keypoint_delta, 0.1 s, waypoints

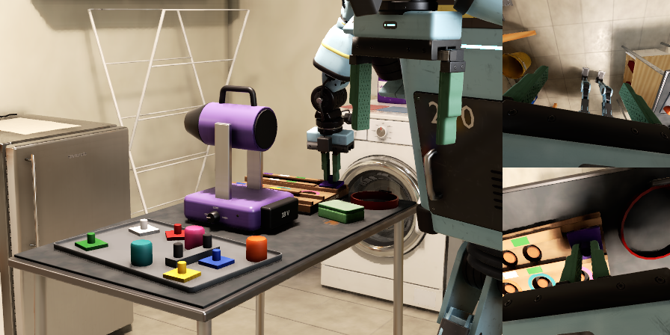R 208 423 1978, 7 99 12, 87 1 -50, 15. L 162 124 839, 0 100 0, -61 0 79, 110. Base. Camera 483, 0 20 98, 100 0 0

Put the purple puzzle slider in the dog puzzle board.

R500501504501502488492501494 L500500500500500501500501501 B500500500
